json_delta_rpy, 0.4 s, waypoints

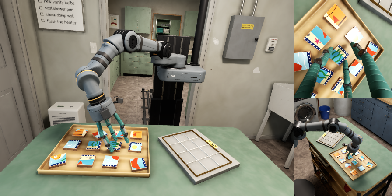R 543 -315 32, 4 37 -93, 8 92 38, 68. Base. Camera 1117 -240 475, -93 6 -37, 4 100 6

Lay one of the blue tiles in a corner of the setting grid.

{"arm": {"position": {"x": -0.1, "y": -0.1, "z": 6.0}, "grip": 0.50}}
